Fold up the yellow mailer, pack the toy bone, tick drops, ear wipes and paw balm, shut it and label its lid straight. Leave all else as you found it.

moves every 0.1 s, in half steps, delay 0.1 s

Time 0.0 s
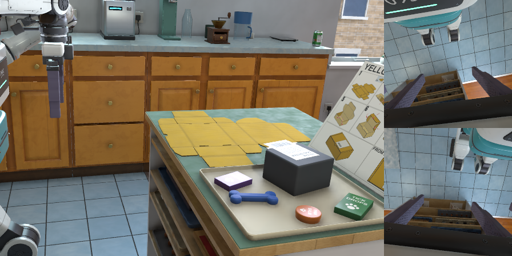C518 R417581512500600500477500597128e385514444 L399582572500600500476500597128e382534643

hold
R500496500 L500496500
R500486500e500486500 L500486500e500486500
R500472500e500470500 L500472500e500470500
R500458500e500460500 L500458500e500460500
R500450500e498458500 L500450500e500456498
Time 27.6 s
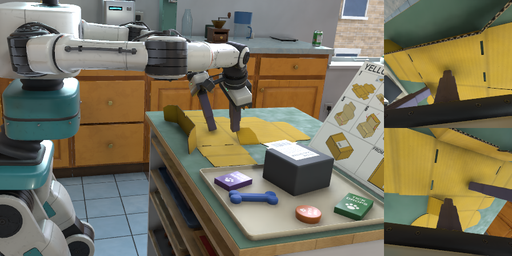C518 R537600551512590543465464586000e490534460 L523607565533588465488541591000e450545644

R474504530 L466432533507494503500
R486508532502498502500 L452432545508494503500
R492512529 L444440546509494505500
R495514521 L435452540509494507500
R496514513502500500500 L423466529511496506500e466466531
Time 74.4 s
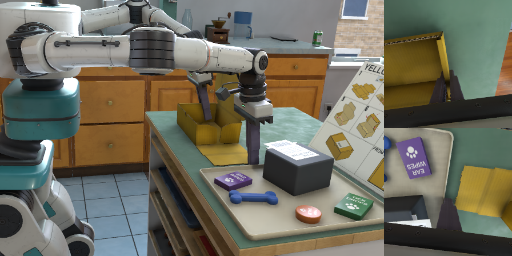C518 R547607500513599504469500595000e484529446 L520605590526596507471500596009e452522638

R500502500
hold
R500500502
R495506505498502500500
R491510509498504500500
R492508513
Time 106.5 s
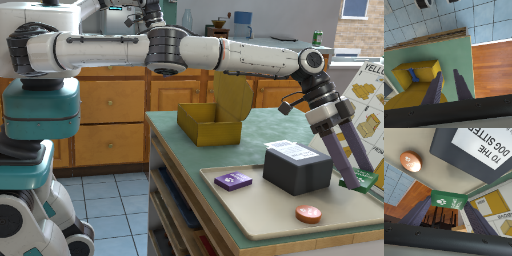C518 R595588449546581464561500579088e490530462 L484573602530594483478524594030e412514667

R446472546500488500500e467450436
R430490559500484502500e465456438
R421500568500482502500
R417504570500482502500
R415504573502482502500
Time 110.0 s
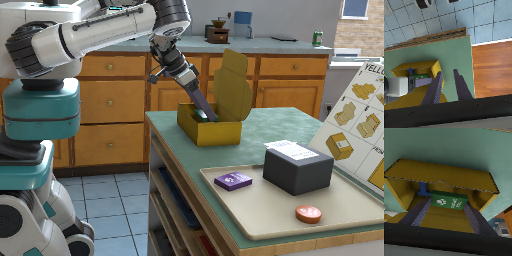C518 R519597567556581517470500595088e488515486 L484573602530594483478524594030e412514667

R500538500
R500528498
R500514498
R498504500
hold
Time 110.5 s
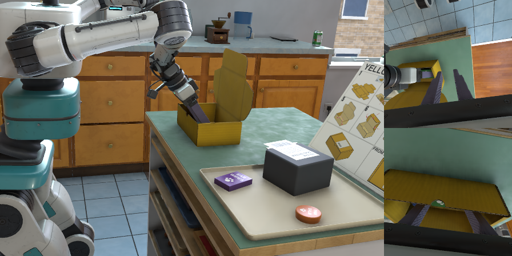C518 R519606567556581517470500595088e490519488 L484573602530594483478524594030e412514667

hold
R500502500500500500510
hold
R500502500500500500512
R500500500
R500482500
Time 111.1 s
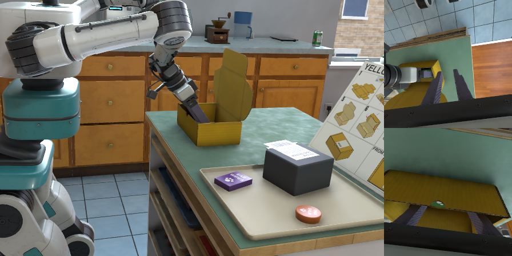C518 R519606567556581517470500595100e490519488 L484573602530594483478524594030e412514667

R500452500
R502430500
R502420498500502502500
R502426488500510502500
R504444471499524504500
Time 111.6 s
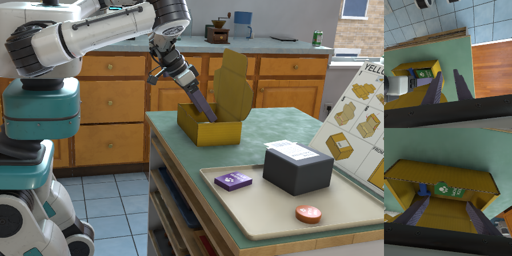C518 R519593567556581517471500596100e488512485 L484573602530594483478524594030e412514667

R505464451499540508500
R506484430499556510500
R506496418502566512497
R506500416502568514500e497494490
R506500414502568514500
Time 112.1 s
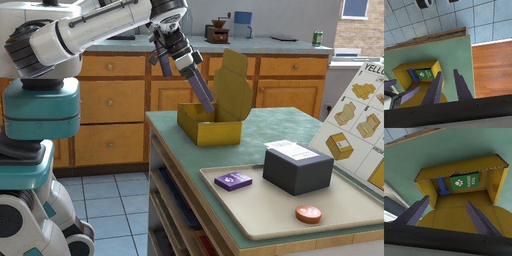C518 R520584552552585495512498599100e486507483 L484573602530594483478524594030e412514667

R504500415504568512500
R504500415505568509500
R504500415505568509496
R506500416508570511494
R506500416509570509500
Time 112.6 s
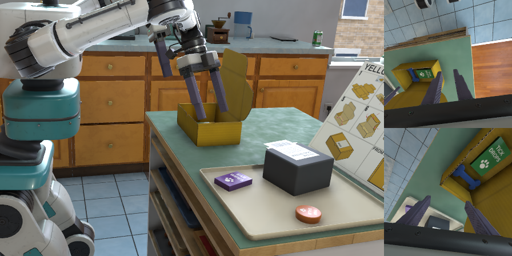C518 R521584529531591472570499572093e486508476 L484573602530594483478524594030e412514667

R508500416511568506500
R510500418511566505500
R513500419511568505496e490506445
R515500421512568502500e486504443
R519500421512568498500
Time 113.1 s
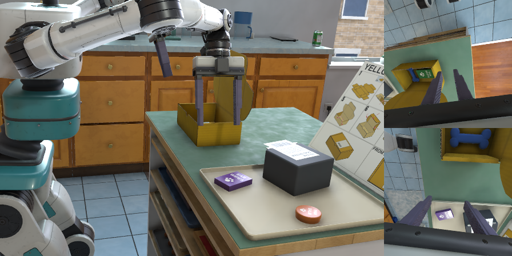C518 R523584506505595471599500514087e485511461 L484573602530594483478524594030e412514667

R519500421512568498500
R519500421512568496497
R519500421511568494500
R519500421509568493500
R519498421509568493500
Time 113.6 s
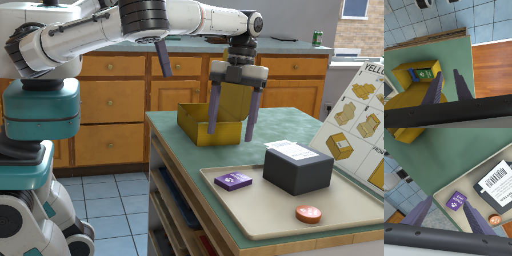C518 R528584485492598484587499451084e479514444 L484573602530594483478524594030e412514667

R517498435509554495500
R509500466504528497500
R501500494500506498497
hold
R500500500
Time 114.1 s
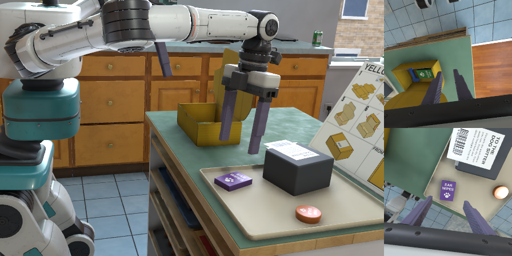C518 R531584472491599494562500421084e474517435 L484573602530594483478524594030e412514667

hold
hold
hold
R498530500
R498560500e504514497
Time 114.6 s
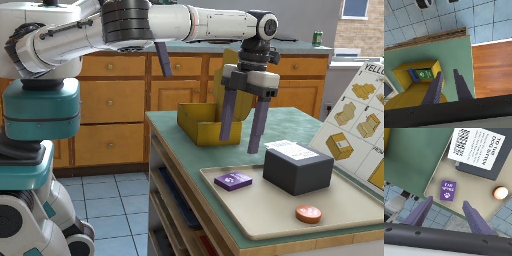C518 R532585472492599493562500422081e474517435 L484573602530594483478524594030e412514667

R500572500
R498566500
R498558500
R500548500
R500538500
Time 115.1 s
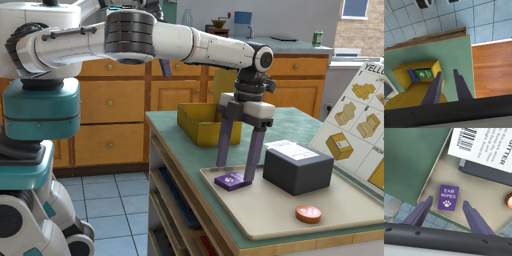C518 R531602472491599493563500422081e476522435 L484573602530594483478524594030e412514667

R500528500
R500514500
hold
R500500500
R500500500500500500495
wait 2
